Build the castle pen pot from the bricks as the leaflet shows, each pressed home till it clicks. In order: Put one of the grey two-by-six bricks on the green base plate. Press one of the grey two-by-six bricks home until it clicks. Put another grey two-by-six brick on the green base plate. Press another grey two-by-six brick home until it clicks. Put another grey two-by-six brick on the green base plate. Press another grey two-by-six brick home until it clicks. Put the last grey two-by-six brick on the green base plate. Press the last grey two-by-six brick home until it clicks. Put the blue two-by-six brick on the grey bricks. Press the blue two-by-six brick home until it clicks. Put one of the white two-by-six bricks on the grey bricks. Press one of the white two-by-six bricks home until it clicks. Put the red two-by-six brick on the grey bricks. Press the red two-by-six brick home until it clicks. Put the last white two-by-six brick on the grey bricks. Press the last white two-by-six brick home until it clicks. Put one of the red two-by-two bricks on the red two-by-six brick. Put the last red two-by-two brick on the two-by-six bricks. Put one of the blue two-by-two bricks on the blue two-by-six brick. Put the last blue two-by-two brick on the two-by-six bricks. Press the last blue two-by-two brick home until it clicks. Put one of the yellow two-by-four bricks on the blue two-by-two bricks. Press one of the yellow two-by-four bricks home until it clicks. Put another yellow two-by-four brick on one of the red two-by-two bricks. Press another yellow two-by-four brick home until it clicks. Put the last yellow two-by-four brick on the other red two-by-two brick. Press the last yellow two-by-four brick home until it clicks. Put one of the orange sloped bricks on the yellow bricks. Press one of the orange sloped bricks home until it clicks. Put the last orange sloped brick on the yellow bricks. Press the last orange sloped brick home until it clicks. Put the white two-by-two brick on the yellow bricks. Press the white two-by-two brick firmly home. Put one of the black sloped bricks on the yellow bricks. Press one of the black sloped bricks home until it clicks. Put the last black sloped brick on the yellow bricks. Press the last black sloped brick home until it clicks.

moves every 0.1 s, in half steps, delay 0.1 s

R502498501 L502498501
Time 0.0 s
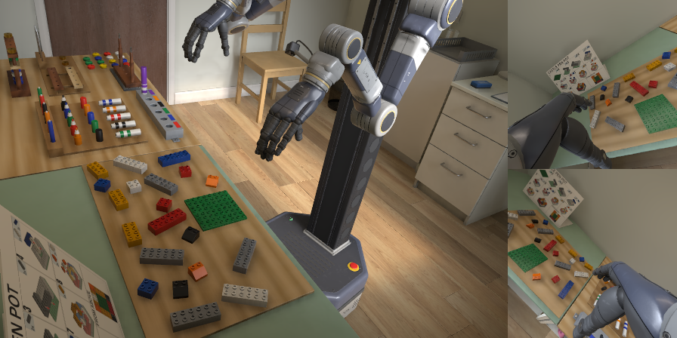C533 R479598533500600500426500433096t515488623i521606624m504606625r487607622l472604602e493590615 L526610439500600500575500567096t515512623i521394624m504394625r487393622l472396602e591610489

B502503500
B506509500
B511519500
B517528500
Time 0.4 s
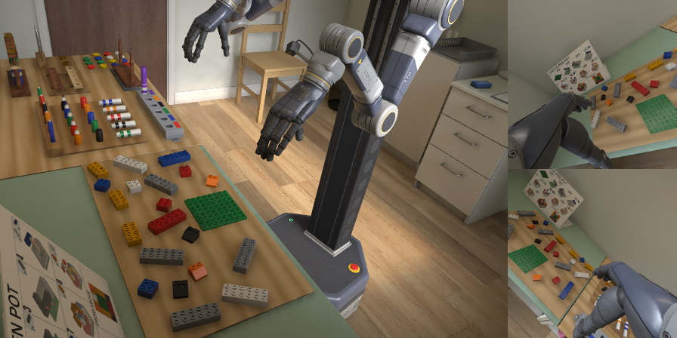C533 R480598529501600500426500433096t515488623i521606624m504606625r487607622l472604602e494590610 L526609435500600499575500567096t515512623i521394624m504394625r487393622l472396602e592610485

B522537500
B526543499
B530549499
B532552500
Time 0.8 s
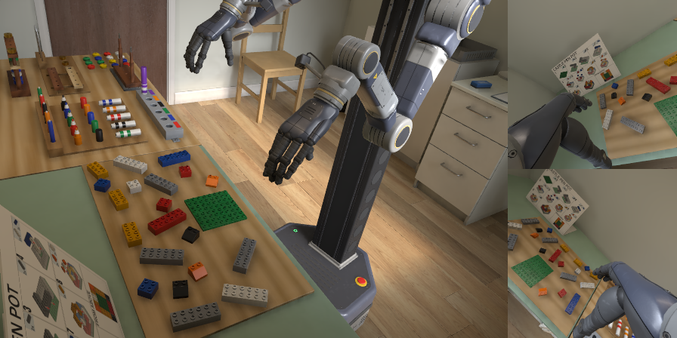C533 R484598507500600500426500433096t515488623i521606624m504606625r487607622l472604602e498590589 L531610413500600500575500567096t515512623i521394624m504394625r487393622l472396602e596610463

B533554500
L502500501 B533555499
B533555499
B532552500
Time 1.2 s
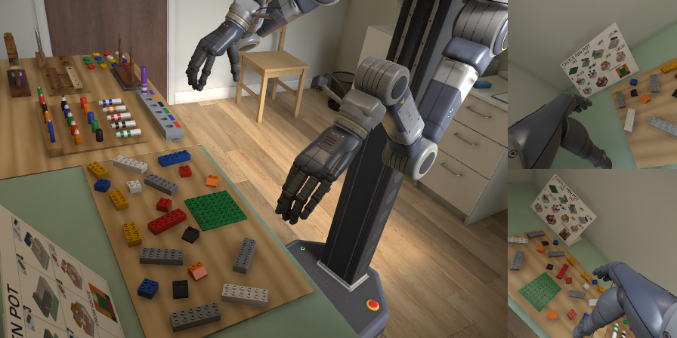C533 R489598479500600500425500433096t515488623i521606624m504606625r487607622l472604602e503590561 L535610385500600500575500566096t515512623i521394624m504394625r487393622l472396602e601610435

B529548500
B526542499
B521535499
B517527500
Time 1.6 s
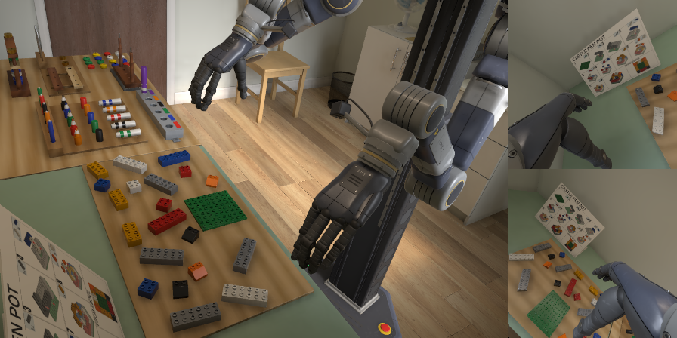C533 R494598456500600501425501434096t515488623i521606624m504606625r487607622l472604602e507590539 L540610362500600500575500566096t515512623i521394624m504394625r487393622l472396602e605610413

B511519500
R500500506 B506509500
hold
hold
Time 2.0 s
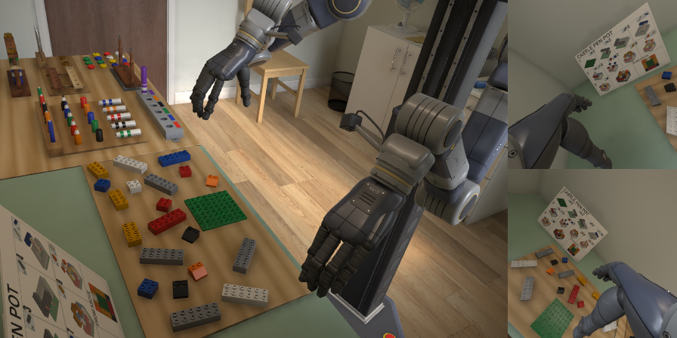C533 R495598450500600501425500433096t515488623i521606624m504606625r487607622l472604602e508590533 L541610356500600500575500566096t515512623i521394624m504394625r487393622l472396602e606610407

hold
hold
hold
hold
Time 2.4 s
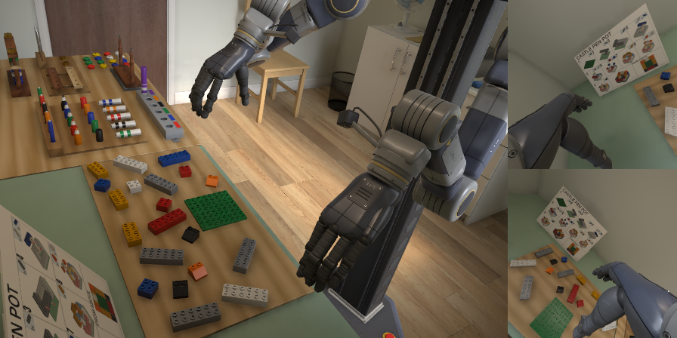C533 R494598451500600500425500434096t515488623i521606624m504606625r487607622l472604602e508590534 L540610357500600500575500566096t515512623i521394624m504394625r487393622l472396602e606610408

hold
hold
hold
hold
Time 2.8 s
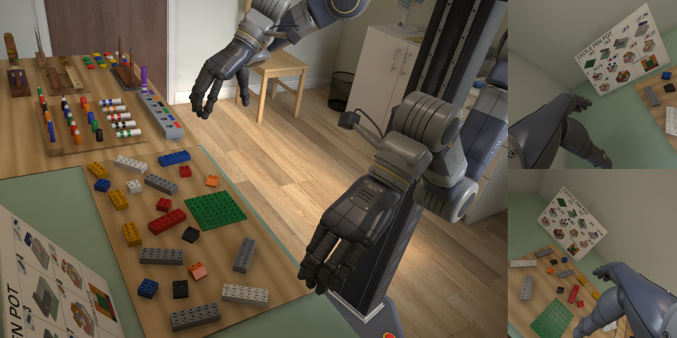C533 R494598451500600500425500433096t515488623i521606624m504606625r487607622l472604602e508590533 L540610357500600500575500566096t515512623i521394624m504394625r487393622l472396602e606610407

hold
R502500499
R502502499
R502504501
R502504501e498506499 Le495504495
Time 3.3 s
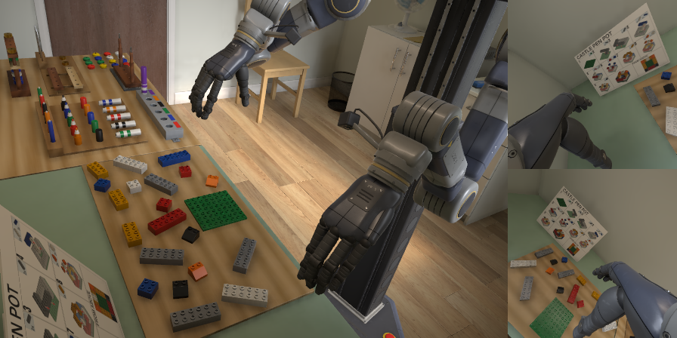C533 R494598451500600500425500434096t515488623i521606624m504606625r487607622l472604602e509591534 L540610357500600500575500566096t515512623i521394624m504394625r487393622l472396602e606610407

R504506501e495508497
R502506501e497508497
R502506499e499508498 L502496499
R502510499e499510498 Le492506494
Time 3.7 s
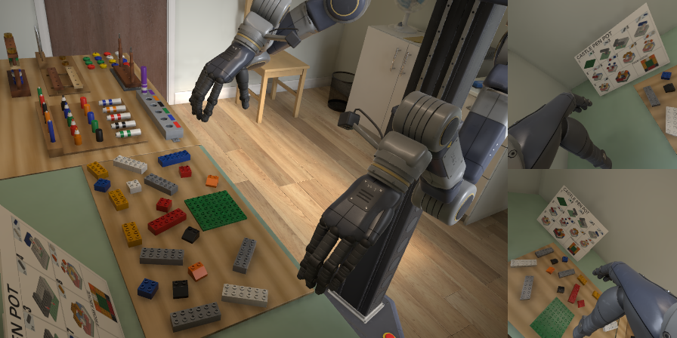C533 R494600451500600500425500434096t515488623i521606624m504606625r487607622l472604602e508593533 L540610357500600500575500566096t515512623i521394624m504394625r487393622l472396602e605612406

R502512501e499512498
R502512501e498512499 Le492508492
R502512501e498512499
R502514501e499514498 Le492508492
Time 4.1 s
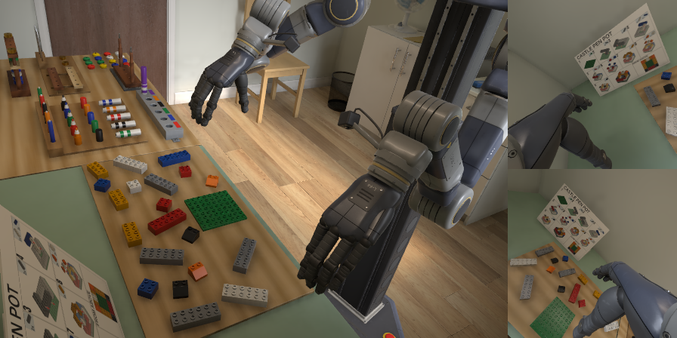C533 R494603451500600500425500434096t515488623i521606624m504606625r487607622l472604602e508595533 L540610357500600500575500566096t515512623i521394624m504394625r487393622l472396602e603614405

R502514501e499516498 Le492508492
R502516499e499518498 Le492510492
R502516499e499518498 Le489510491
R502518501e498518499 Le489510491
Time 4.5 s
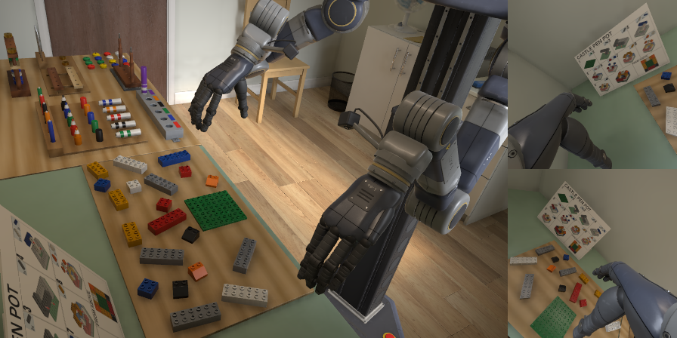C533 R494606451500600500425500434096t515488623i521606624m504606625r487607622l472604602e508599533 L540609357500600500575500566096t515512623i521394624m504394625r487393622l472396602e601616403

R504518501e498520499 Le489510491
R504518501e499520498 Le488510489
R502520501e499520498 Le488510489
R502522501e500522500 Le487510489
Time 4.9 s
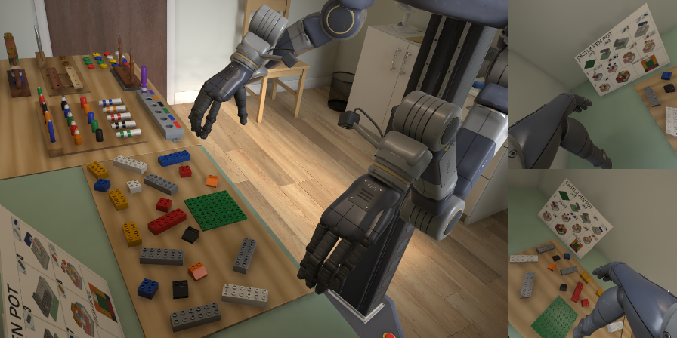C533 R494611451500600500425500434096t515488623i521606624m504606625r487607622l472604602e508604533 L540609357500600500575500566096t515512623i521394624m504394625r487393622l472396602e599618401

R502522499e498522499 Le487510489
R502520499e498522499 Le487510489
R502520501e499522498 Le487510489
R502522501e499522498 Le487510489
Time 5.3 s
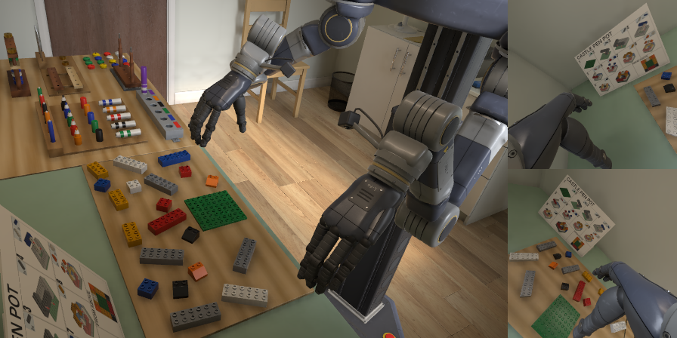C533 R494616451500600500425500434096t515488623i521606624m504606625r487607622l472604602e508609533 L540609357500600500575500566096t515512623i521394624m504394625r487393622l472396602e596621399

R502522501e499522498 Le487510489
R502522499e499522498 Le488510489
R502522499e499522498 Le488508489
R502522501e499524498 Le487508489
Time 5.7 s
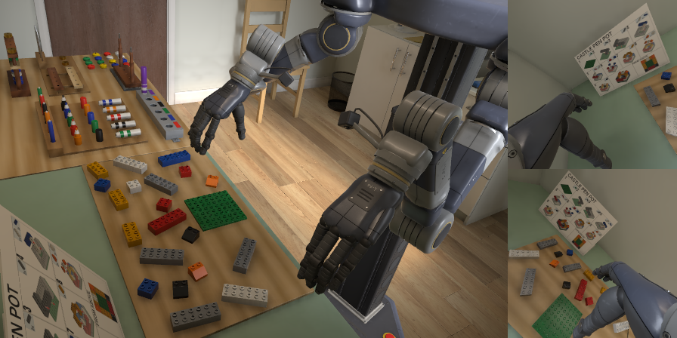C533 R494621451500600500425500434096t515488623i521606624m504606625r487607622l472604602e508614533 L540609357500600500575500566096t515512623i521394624m504394625r487393622l472396602e594623397

R502522501e499524498 Le487508489
R502522501e498522499 Le488508489
R502522499e498522499 Le488508489
R502522499e499522498 Le489508491
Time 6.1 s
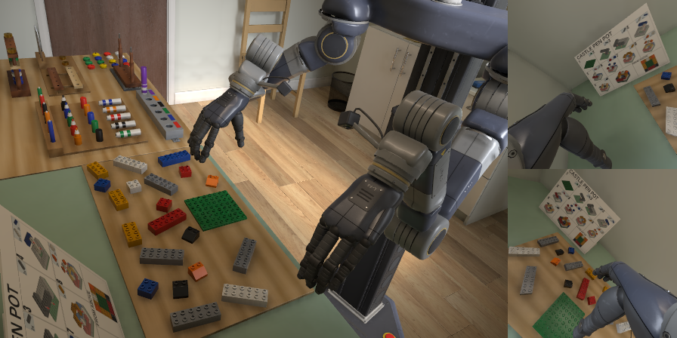C533 R494626451500600500425500434096t515488623i521606624m504606625r487607622l472604602e508620533 L540609357500600500575500566096t515512623i521394624m504394625r487393622l472396602e591625394

R502520501e500522500 Le489506491
R502520501e500520500 Le492506488
R502520501e499520498 L501496502e512502463
R502518501e499520498 Le537498440
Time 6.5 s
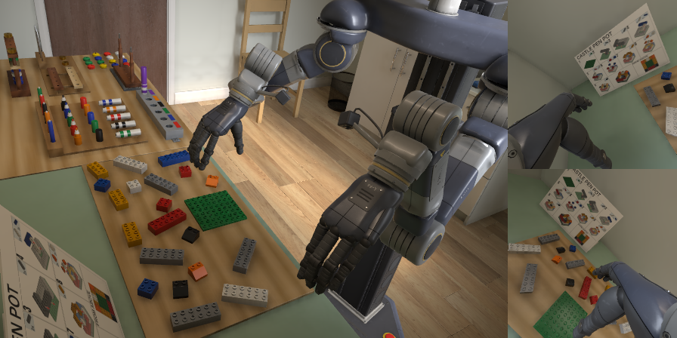C533 R494631451500600500425500433096t515488623i521606624m504606625r487607622l472604602e508624533 L540609357500600500575500566096t515512623i521394624m504394625r487393622l472396602e591626390

R502518499e499518498 L504500499e543494438
R502516499e498518499 Le536494450
R502516501e498518499 Le523496462
R502516501e498516499 L502500501e515496473
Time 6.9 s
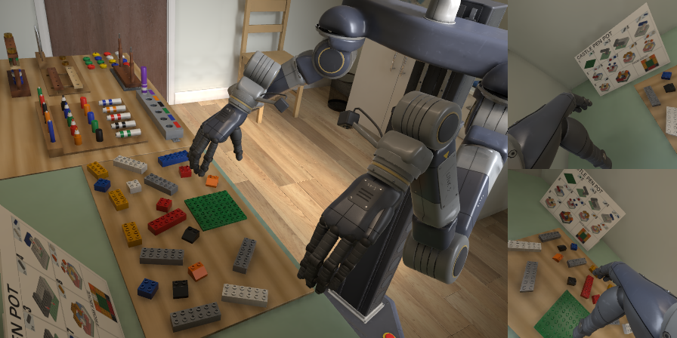C533 R494635451500600500425500434096t515488623i521606624m504606625r487607622l472604602e508628533 L540609357501600500575500566096t515512623i521394624m504394625r487393622l472396602e598624378

R502514501e499514498 Le512496478
R502514501e499514498 Le511496480
R502512499e499514498
R502510499e499512498 Le506496486
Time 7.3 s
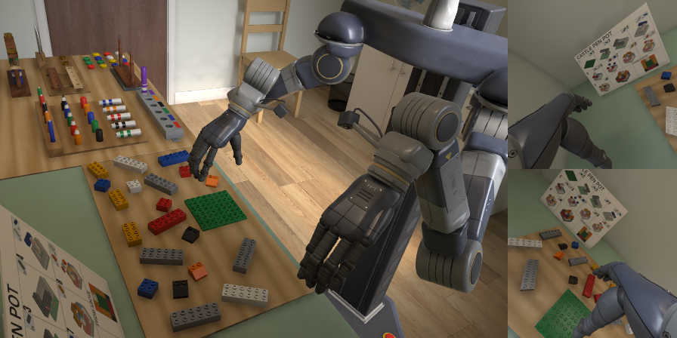C533 R494639451500600500425500433096t515488623i521606624m504606625r487607622l472604602e508632533 L540610357500600500575500566096t515512623i521394624m504394625r487393622l472396602e600624374

R501510502e500510500
R502510501e500510500 Le507496488
R502508501e499508498
R502506501e499506498
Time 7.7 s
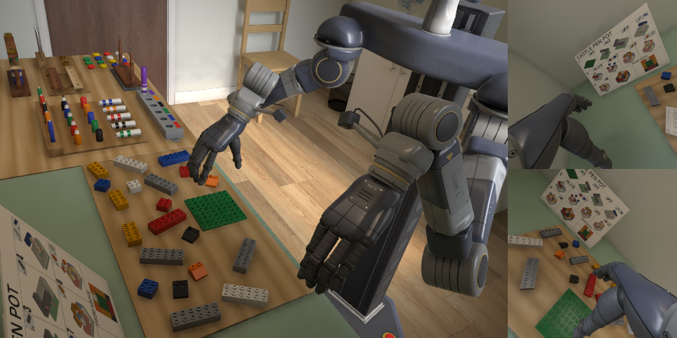C533 R494641451500600500425500434096t515488623i521606624m504606625r487607622l472604602e508634533 L540610357501600500575500566096t515512623i521394624m504394625r487393622l472396602e602623371

R502504501e499504498 Le505498495
R500504500e499504498
hold
R502500501
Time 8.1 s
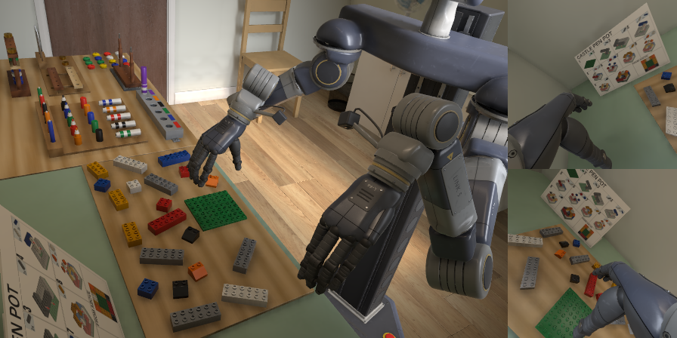C533 R494642451500600500425500434096t515488623i521606624m504606625r487607622l472604602e508635533 L540610357500600500575500566096t515512623i521394624m504394625r487393622l472396602e602623370

hold
R502500501
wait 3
Rr500499500
Ri501500500m501500500r500480501l501492504
Ri502500500m502500500r501448487l503463506
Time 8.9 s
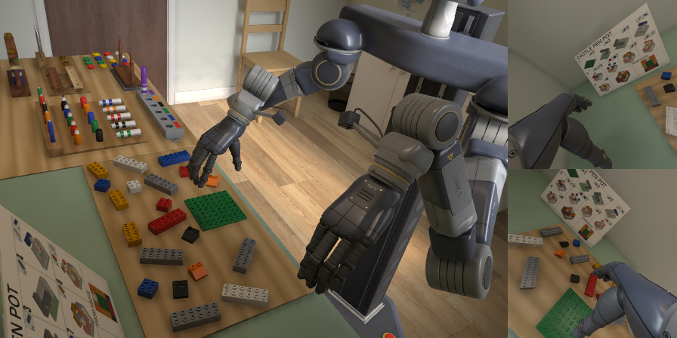C533 R494642451500600500425500434096t515488623i521606624m504606625r487601622l472602603e508635533 L540610357500600500575500566096t515512623i521394624m504394625r487393622l472396602e602623371

Ri502500500r502438457l507439486
Rr502460447l506448460
Rl504475456
Rr501499488l500496471
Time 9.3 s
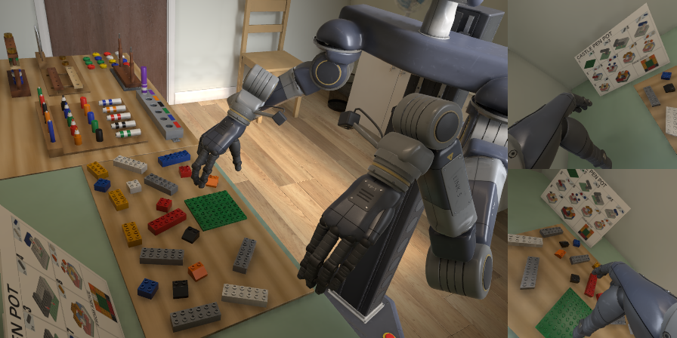C533 R494642451500600500425500434096t515488623i523606624m506606625r490540571l479538571e508635533 L540610357500600500575500566096t515512623i521394624m504394625r487393622l472396602e602623371

Rr500500498l500500492
R505500496500498500500t500504501i500493501m500496500r500500497l500501496
R518506474500484500500t500512501i500485501m500488500
R533514449500464500500i501486501m500488500
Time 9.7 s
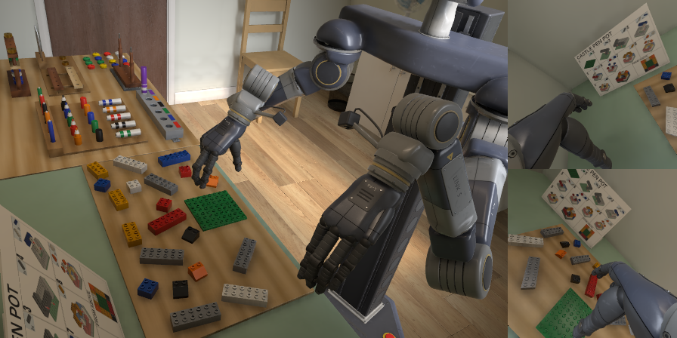C533 R496643449500600500429500430091t515493624i523597626m506601625r490540567l478539560e508635532 L540609357500600500575500566096t515512623i521394624m504394625r487393622l472396602e602623371

R542530434500444500500t500513500i501489500m500488500
R545542431500430500500t500512500i500489500m500488500e496504487
R541544439498424501500t500513500i500489500m500488500e493498490
R535540448498420501500t500512500i500495500m501488500
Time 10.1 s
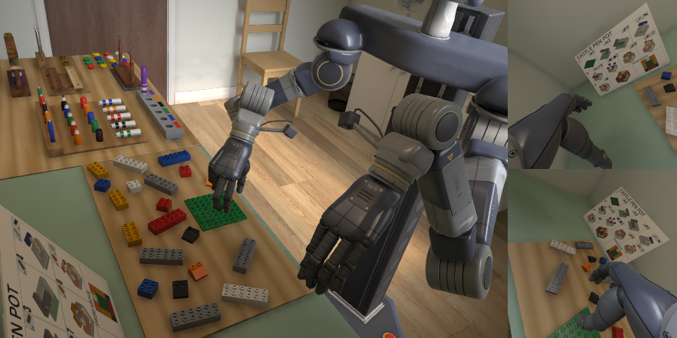C533 R505651434500600501471501404059t515509624i524582626m506585625r490540566l478539560e506635528 L540610357500600500575500566096t515512623i521394624m504394625r487393622l472396602e602623370

R530536458498418501500t500504500i500495500m501495500
R524532466498418501500t500503500m500495500
R519528472498418501500i500498500m500498500
R518524474499418498500t500510499i500495499m500494499r500500498l501500498
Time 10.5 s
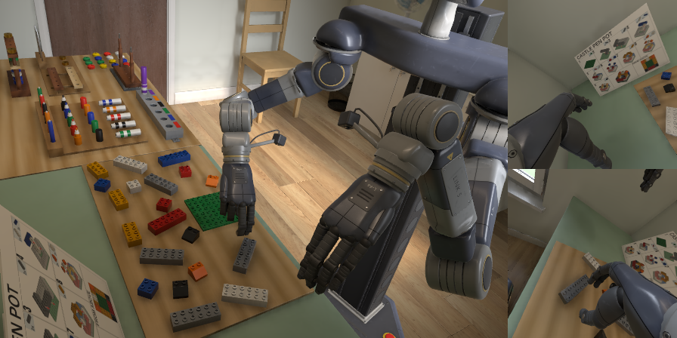C533 R510659426500600501532501405047t515515624i524577626m506577625r490540566l478539560e502632522 L540610357500600500575500566096t515512623i521394624m504394625r487393622l472396602e602623370

R516522477499418498500t500502500i500498500m500499500r500500499l501500500
R514520482498418501500i500501500
R510518485498420501500i500502500r500500501
R511518488498424501500m500501500e484470428
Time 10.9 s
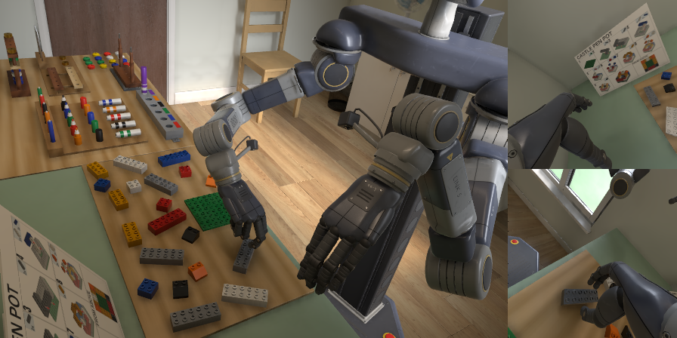C533 R513664421500600501581500442043t515518624i524576625m506576625r490540566l479539559e497628508 L540610357500600500575500566096t515512623i521394624m504394625r487393622l472396602e602623370

R508516492498436501500e488472437
R505514495500452500500
R503508497500474500500
R502502501
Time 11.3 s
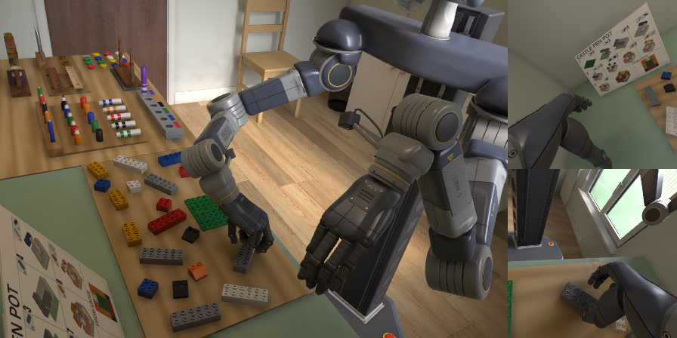C533 R514667419501600500597500475044t515517624i524576625m506577625r490540566l479539560e496623497 L540610357500600500575500566096t515512623i521394624m504394625r487393622l472396602e602623370

hold
hold
hold
hold
R502510499501502502500
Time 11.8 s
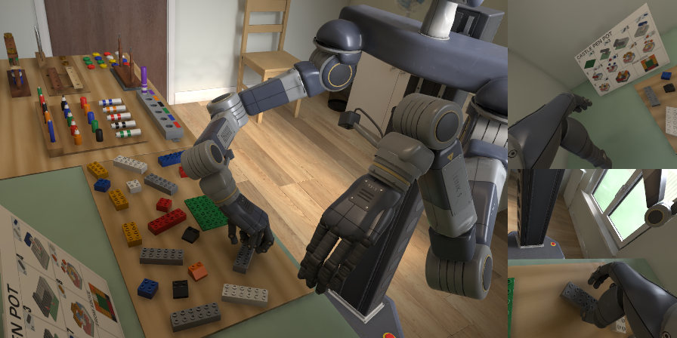C533 R514667420500600500597500475044t515517624i524576625m506577625r490540566l479539560e496624497 L540610357500600500575500566096t515512623i521394624m504394625r487393622l472396602e602623370

R502520499
R501526502
R501526502t500504500i500496500m500496500
R501520502t500505500i500495500m500495500
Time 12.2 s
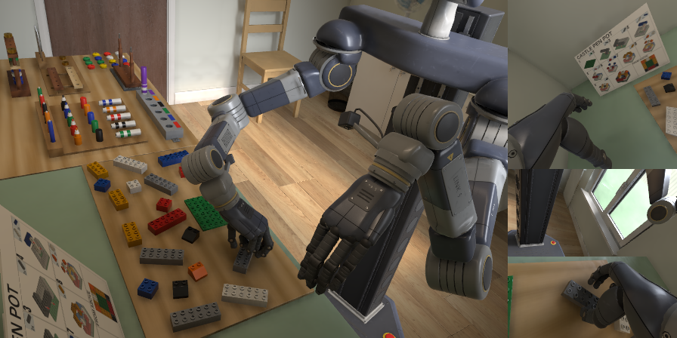C533 R514671420500600501597500474044t515517624i524576625m506576625r490540566l479539560e497626497 L540610357500600500575500566096t515512623i521394624m504394625r487393622l472396602e602623370

R502512501t500509500i500492500m500492500
R502506501t500503500i500499500m500498500
Rt501514497i499494499m500494498r500500498l500500498
Rt502525492i498488497m499488496r500500497
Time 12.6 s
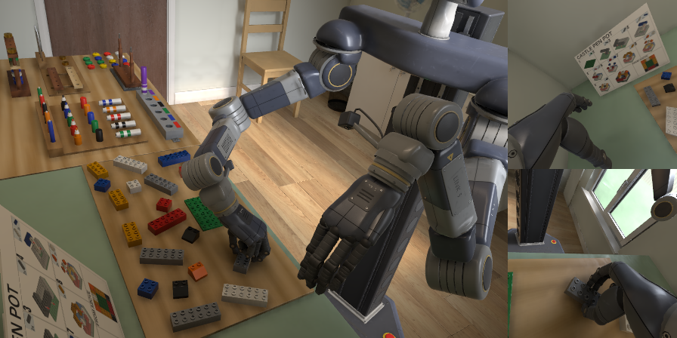C533 R514674420500600500597500474031t515524624i524570625m506570625r490540566l479539560e498627498 L540610357500600500575500566096t515512623i521394624m504394625r487393622l472396602e602623370

R499494504500504500500t503533487i498483495m499483493r500500497l501500497
R494478523500516500500t503530488m499484494r500500497
R486462547498532501500t503531488i499482495m500483494r500500497l501500498e495502570
R475458574498550501500r500500497l500500498
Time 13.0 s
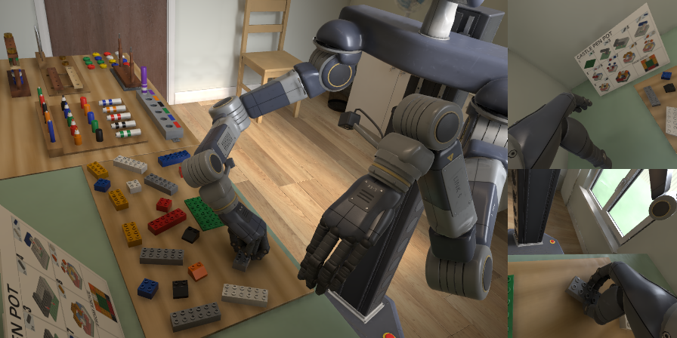C533 R513671423500600500594501466026t516528623i523569625m506569625r490540562l479539556e497627506 L540610357500600500575500566096t515512623i521394624m504394625r487393622l472396602e602623370

R470462594500564500500r500500497l500500498
R470472600500570500500t503530489i498484496m499485494l500500498
R470480594500566500500t503527490i498486496m498486494r500501497l500501498e558526617
R476494575500552500500t502525491i498487496m499487495l500501498
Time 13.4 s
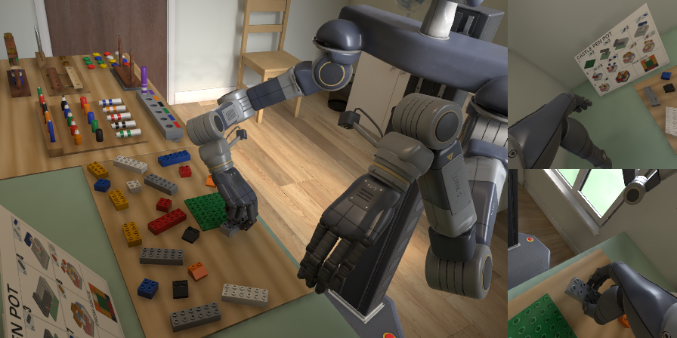C533 R506664443499600500568500426026t515527624i524568625m507568625r490540559l479540554e507633534 L540609357500600500575500566096t515512623i521394624m504394625r487393622l472396602e602623371

R484508552502538499500t502523492i498488496m499488495l500501498
R491508526502520499500t502522493i498489497m499489496r500501499
R498502507t502521493m499489496r500501499l500501499
hold
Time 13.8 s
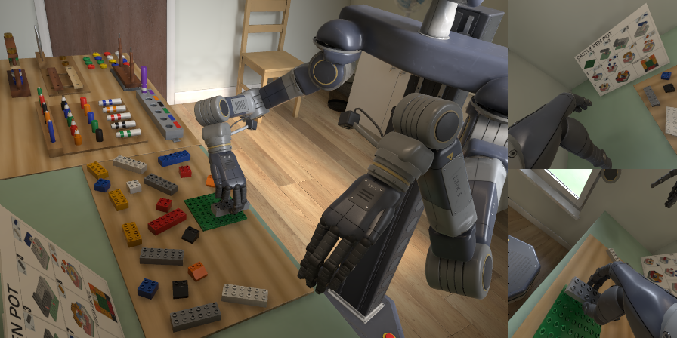C533 R503665452500600500548500412026t515527624i524568625m506568625r490541557l478541552e514636541 L540610357500600500575500566096t515512623i521394624m504394625r487393622l472396602e602623370

Rt502522493r499501499
Rt502524492i499487496m500488495
Rt502526491m500487495r500501499
R502498501
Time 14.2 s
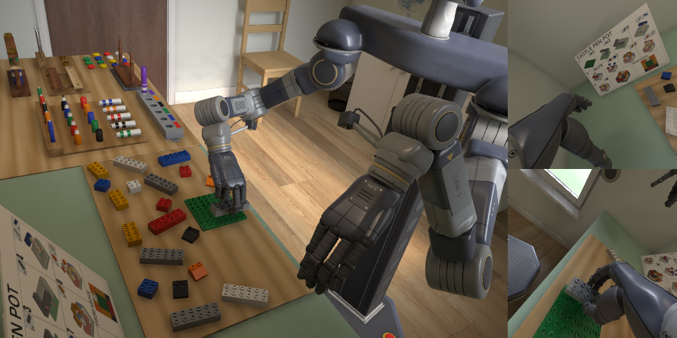C533 R503665452500600500548501413026t515527624i524568625m507568625r490542556l478542551e514636541 L540610357500600500575500566096t515512623i521394624m504394625r487393622l472396602e602623370

Ri498487496
R502498501
hold
hold
R501516504499500498500
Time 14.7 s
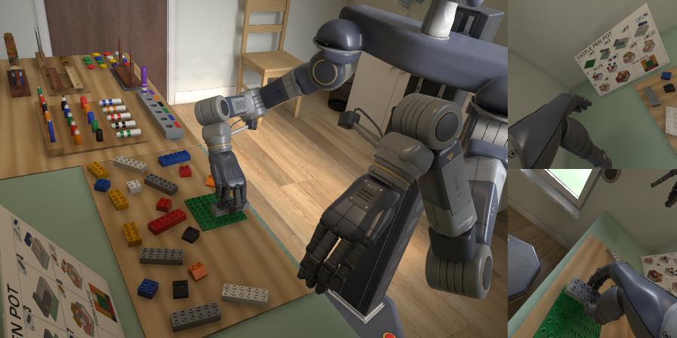C533 R503665452499600500549501413026t515527624i523568625m507568625r490543556l478542551e514636541 L540610357500600500575500566096t515512623i521394624m504394625r487393622l472396602e602623370

R501532504499500496500
R501534504
R501526504
R504514501
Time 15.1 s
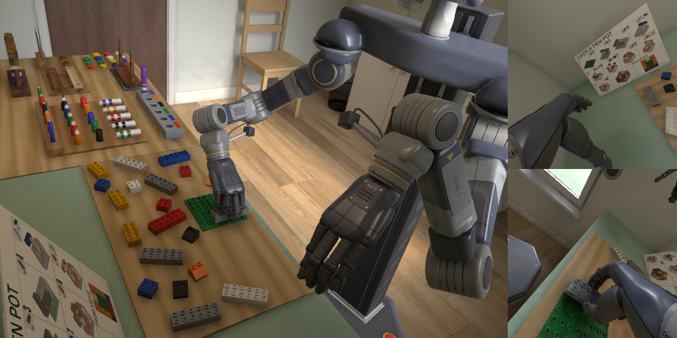C533 R503671453501600500549499413026t515527624i523568625m507568625r490543556l478542551e517639542 L540610357500600500575500566096t515512623i521394624m504394625r487393622l472396602e602623370

R504504499
R501500498
R499502498
R498502501
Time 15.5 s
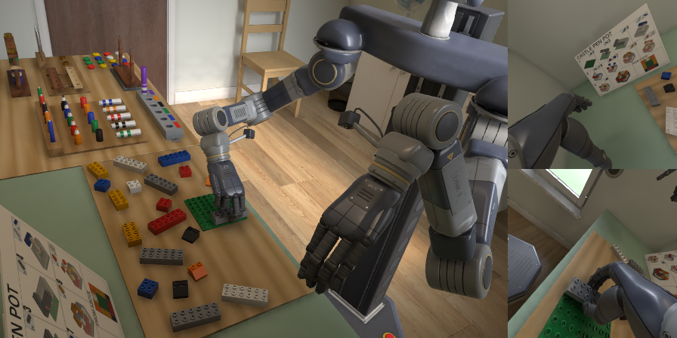C533 R503672453501600500549499413026t515527624i523568625m507568625r490543556l478542551e517639541 L540610357500600500575500566096t515512623i521394624m504394625r487393622l472396602e602623370

R497502503
R499504504
R503504503
R503504503
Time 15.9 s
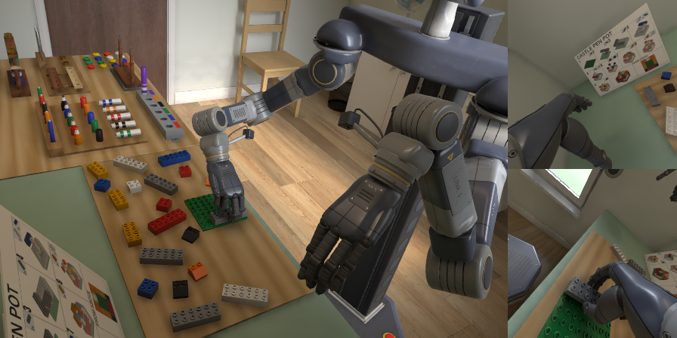C533 R503672453501600500548499413026t515527624i523568625m507568625r490543556l478542551e518640541 L541610357500600500575500566096t515512623i521394624m504394625r487393622l472396602e602623370

Rt504527491
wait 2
Rt502514497i499493499m499493498
Rt499500500i500499500m500499500
Rt500499500i500501500m500501500
Rt500498500i500503500m500503500
Rt500497500i500504500m500504500
hold
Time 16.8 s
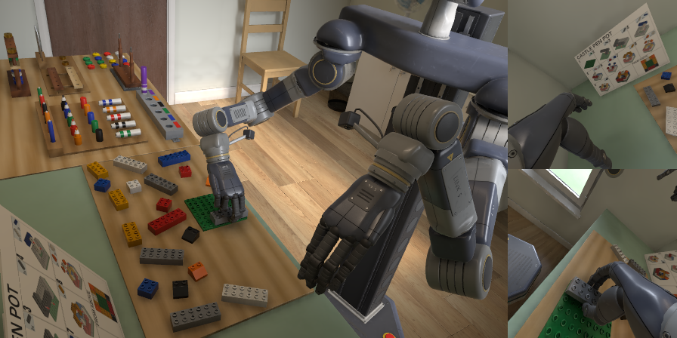C533 R503673453501600500548499413031t515525624i523571625m507571625r490543556l478542551e518640542 L540610357500600500575500566096t515512623i521394624m504394625r487393622l472396602e602623370

Rt500497500i500501500r500500501
Rr500497503l500500503
Rt501498500r500498506l500499503
R502496501r500499504l501498506
